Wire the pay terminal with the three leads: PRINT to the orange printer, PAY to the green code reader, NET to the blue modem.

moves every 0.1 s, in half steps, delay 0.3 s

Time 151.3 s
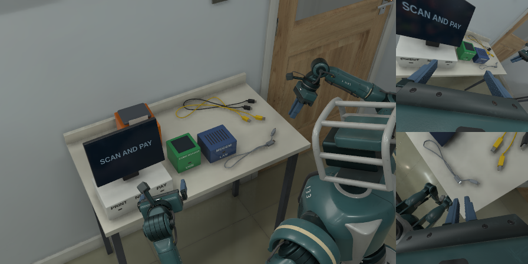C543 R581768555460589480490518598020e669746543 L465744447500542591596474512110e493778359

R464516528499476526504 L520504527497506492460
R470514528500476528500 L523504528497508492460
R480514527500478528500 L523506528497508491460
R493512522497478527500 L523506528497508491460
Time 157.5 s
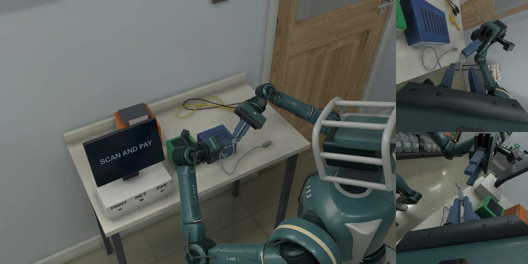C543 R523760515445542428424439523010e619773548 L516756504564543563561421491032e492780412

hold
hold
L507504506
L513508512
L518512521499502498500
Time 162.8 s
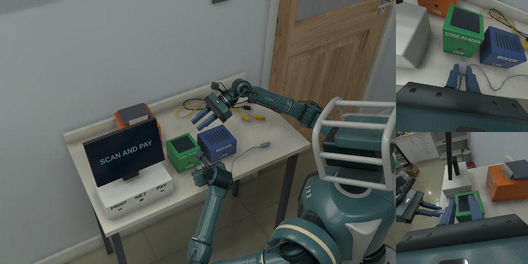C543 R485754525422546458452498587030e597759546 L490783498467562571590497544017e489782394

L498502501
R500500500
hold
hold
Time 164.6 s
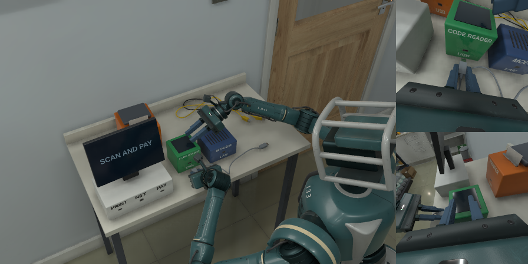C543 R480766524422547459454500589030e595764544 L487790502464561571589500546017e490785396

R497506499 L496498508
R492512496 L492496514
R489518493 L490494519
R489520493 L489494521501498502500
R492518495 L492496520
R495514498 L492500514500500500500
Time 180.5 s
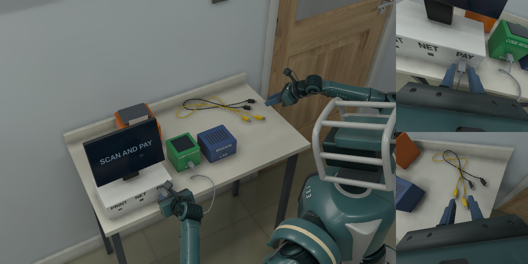C543 R562771581432564535546500589030e671745542 L461786474457553574587500550030e489769359

R514512510497498491500 L529438453
R513518506496498489500 L527440458e510454464
R508528497494498489500 L523454470499502498497e508462476
R496540495495496493500 L515474484
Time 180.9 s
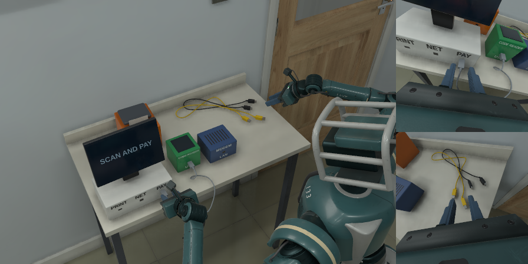C543 R563772582434567534546500589030e671745542 L465777466457552574587500550035e490762351

R487550499 L507488495
R484546502499500498500
R486534503
R492518503500500500500
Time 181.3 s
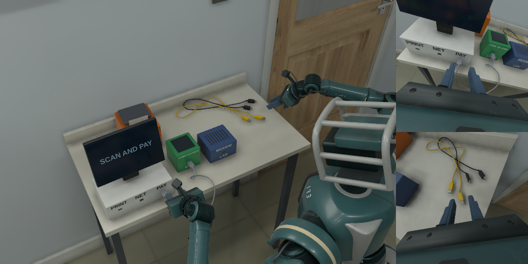C543 R564778582438572530544500590030e669747543 L469768460458553574587500549032e491756347

R498508501
hold
R500500500 L500500500499500498500
hold
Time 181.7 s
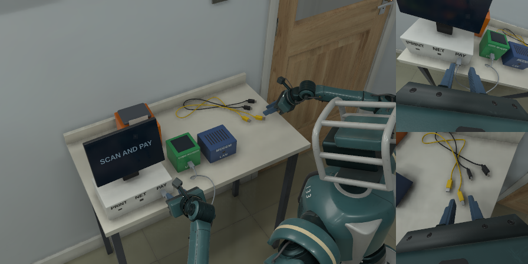C543 R562785583438572530544500590030e668748544 L469768461458553574587500549032e491756347

hold
hold
R496510501
R492520501500500500503
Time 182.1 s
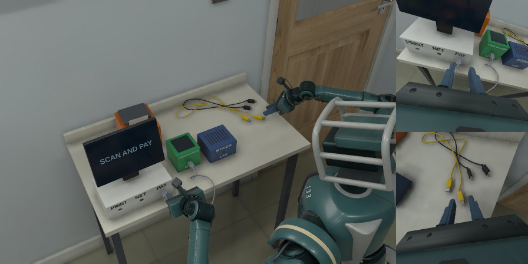C543 R562785583438572530544500590030e668748544 L469768461459554574587499549032e491756347

R487532500
R485536499500500500495
R487532500
R492524501
R494516502
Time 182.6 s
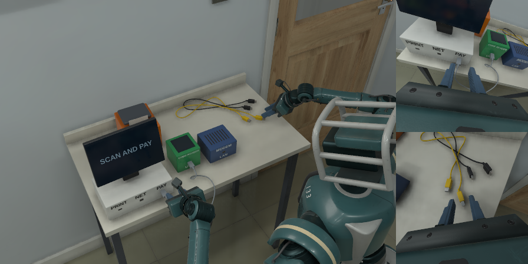C543 R560790583438572530543500590033e665751545 L469768461459554574587499549032e491756347

R496512501
hold
R500502500
hold
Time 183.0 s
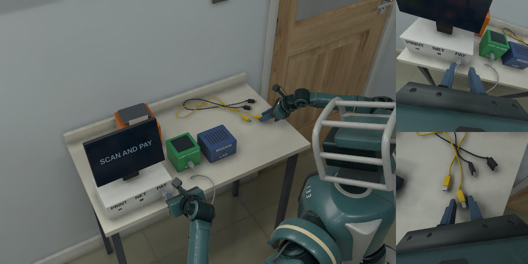C543 R558795583438572530544500590028e664753545 L469768461459554574587499549032e491756347

R500500500500500500472
hold
hold
hold
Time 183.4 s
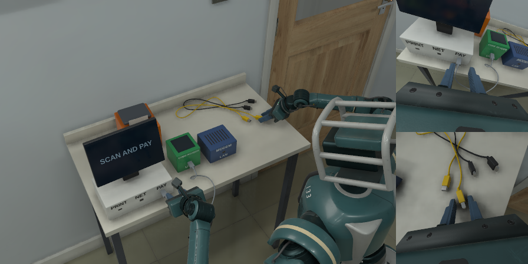C543 R558795583438572530544500590025e664753545 L469768461459554574587499549032e491756347

hold
hold
hold
hold
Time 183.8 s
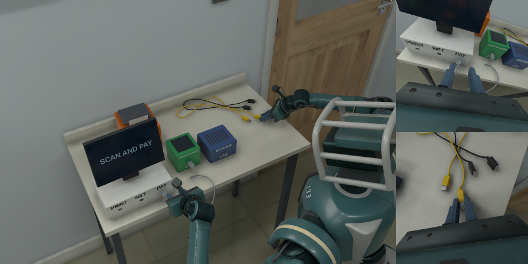C543 R558795583438572530544500590013e664753545 L469768461459554574587499549032e491756347

R500488500
R500474500 L501500502
R496458495503494501500 L507498506500502496500
R489450487504488505500 L514494516499506492500
R482454475507480508500 L525488527498510484500
R476462464510474509500 L535484536496512478500
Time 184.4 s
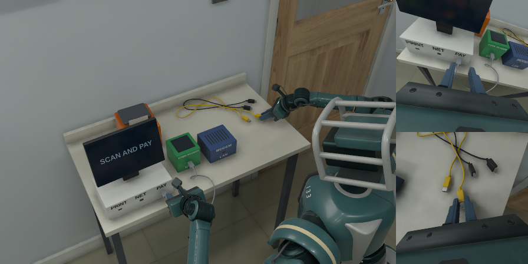C543 R558792583438572530543500590013e664752545 L469768461459554574587499549032e491757348

R472468459510470511500 L541482542497514475500
R471470457511468513500 L542480544497514475500
R471472455511466513500 L541480542497514474500
R473470455510466511500 L543480542497514474500
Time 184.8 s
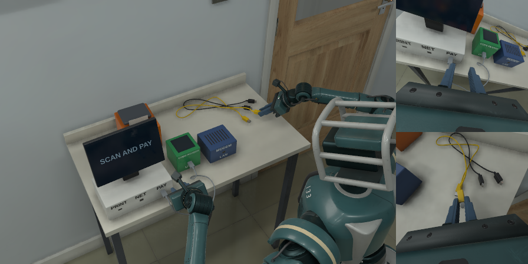C543 R553782577430567523528496596013e665751545 L476765467472560575590488543032e486759357

R473470455510466511500 L544480543497514474500
R473470455511466513500e493496505 L544480543497514474500
R473472457511468513500e491498505 L541480542499514475500
R478474457510468511500e487506505 L540480539499514475500e491496550
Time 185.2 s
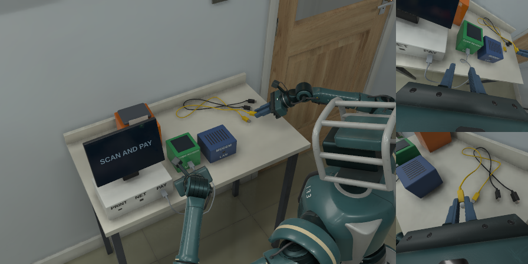C543 R547776567420559510504489599013e664751545 L485761477492565576590471534032e482760370

R483478455512466510500 L540484534498514477500
R490482455514466510500 L543488531499514481500
R495486453514468508500 L542494527500514483500
R498488454514468508500 L541494523501516485500
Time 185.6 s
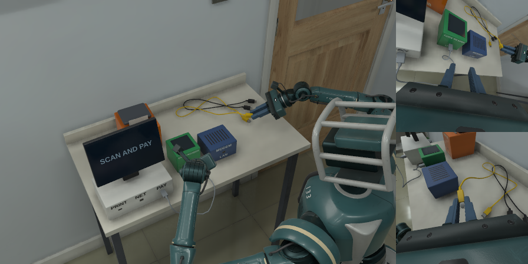C543 R542770558415552494481480596013e662752546 L494757485513566574586455525032e480759382

R500488455516466509500 L541494523501516487500
R500490455515466507500 L541494523500514487500
R500490453514468508500 L541494523499514485500
R502490452514468508500 L541494523501514485500
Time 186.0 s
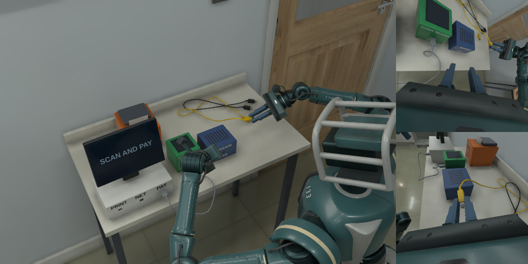C543 R541767548415548478461469586013e661753547 L503755491529563572582445516032e480761390

R502490454515466507500 L540494521501516487500
R502490454515466507500 L540492521501516487500
R503490456514468508500 L541494523501514485500
R503490456514468510500 L541494523501514485500
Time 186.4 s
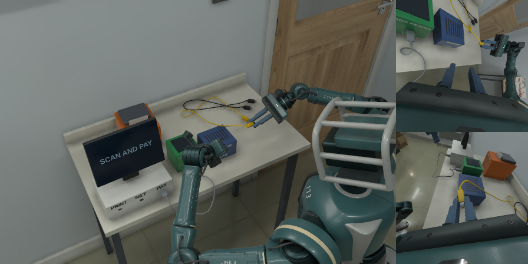C543 R541765538419546463443457570013e658755548 L512754496543560568577436507032e481762397

R503490456516466509500 L540494521499514485500
R503492456515468507500 L540494521500514487500
R503492461513472506500 L541498523500512489500
R503494467510476505500 L542504527500510489500
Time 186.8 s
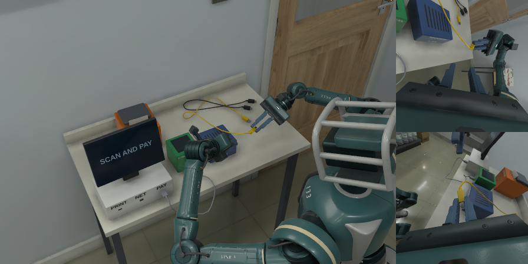C543 R542763528427546449432446549013e653758549 L521752501557554562570428499032e483764405

R501496480506484504500 L541514530501508491500
R501498491 L539522530
R501498497500498500500 L531520525
L519512516
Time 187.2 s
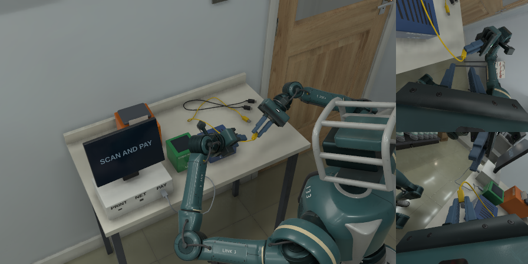C543 R542761520436548440426439529013e648759550 L530752506566549557563423493032e486766413

R498500501 L510506509
hold
hold
L500500500
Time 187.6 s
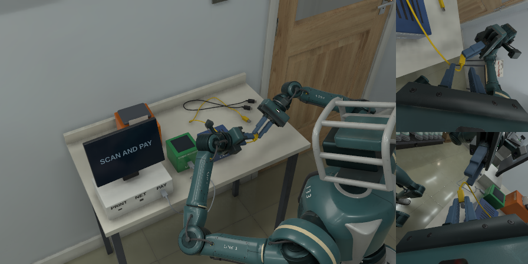C543 R542761520437548439426439528013e648760550 L536756511567548556562422492032e488767416

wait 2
L506504504
L512510510
L521516518
L525518521497500499500
L521516518
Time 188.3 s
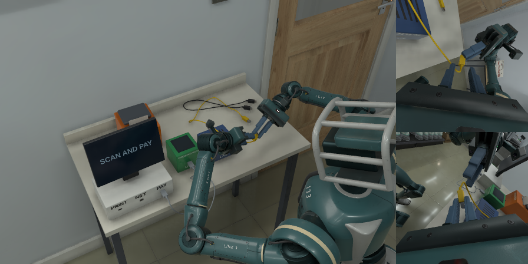C543 R542761520437548439426439528013e648760550 L537757512567548556562422492032e488768417

L516512515500500500500
L512508510
L509506507
hold
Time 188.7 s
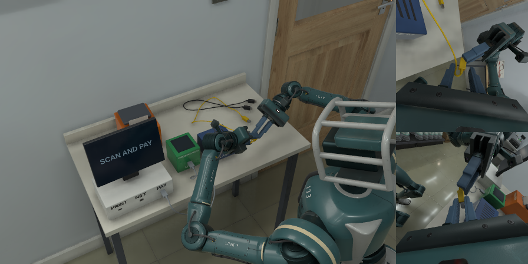C543 R542761520437548439426439528013e648760550 L541760516567549556562422493032e490769421

hold
L500500500500500500468
hold
hold
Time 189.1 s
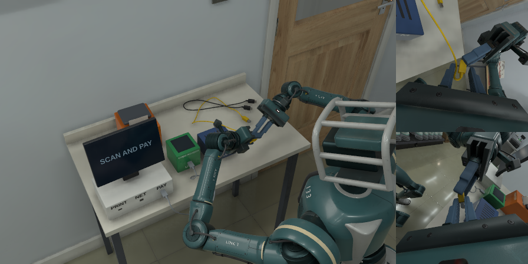C543 R542761520437548439426439528013e648760550 L543761517567549556562422493032e491769421

hold
hold
hold
hold
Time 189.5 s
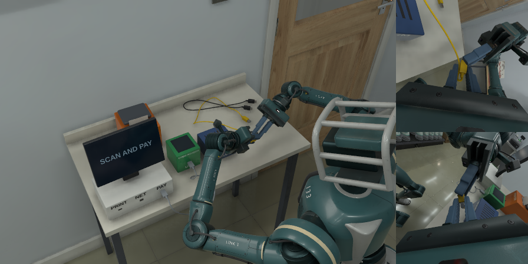C543 R542761520437548439426439528013e647760550 L543761517567549556562422493016e491769421

hold
R500500500500500500517
hold
hold
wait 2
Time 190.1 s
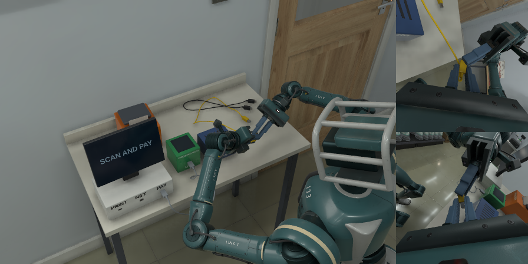C543 R542761520437549439426439528019e647760551 L543761517567549556562422493015e491769421

hold
R506496504
R514490514
R522480526 L500502500
R527468539498502501500 L500506500501498504500
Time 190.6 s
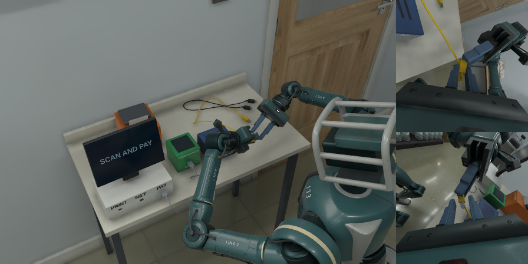C543 R543760520437549439426439528030e648759550 L543761517567548556562422493015e491769421

R515464539496506500500 L497514499502494510500
R488466530490510497500 L496524500502488518500
R459470522488514496500 L494532500505484524500
R444474516488516496500 L493540498505480526500
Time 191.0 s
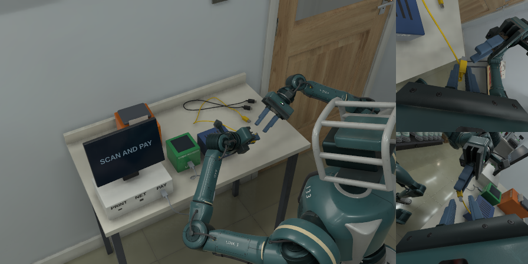C543 R547755527436548440426440530030e651757550 L543763517565550557565424494015e490769420

R437474515487518494500 L492542496504480528500
R437474513485520495500e452492509 L492540496505480530500
R441480513485520495500 L490536497505480530500
R449490512485518493500 L483532495502478529500
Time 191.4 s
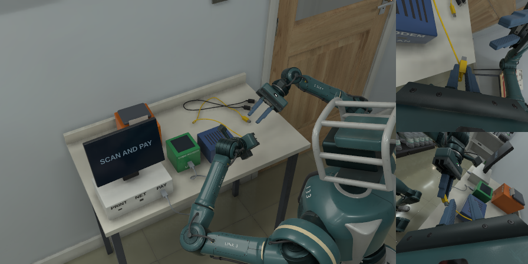C543 R536749532431545443428446544030e641758552 L541771517546559567579438501015e488768417

R460504513484520487500 L475528495500478528500
R471516515483520483500 L469520492500478528500
R480524514482520481500 L465516492498478529500
R480528514482520481500 L463514492498478529500
